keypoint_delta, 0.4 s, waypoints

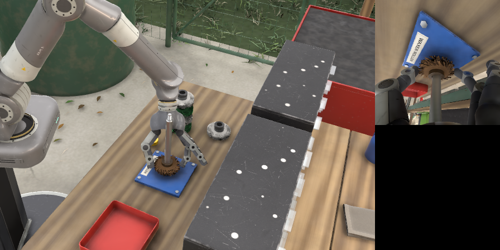R 0 958 960, 5 89 -45, 99 0 11, 83, tips 0 -57 176, 30 115 164, 0 50 178, -30 115 165. Camera 1012, 4 64 77, 100 -7 0

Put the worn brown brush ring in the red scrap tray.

R500451500515499502485499498t500530496i500487509m500456489r500487509
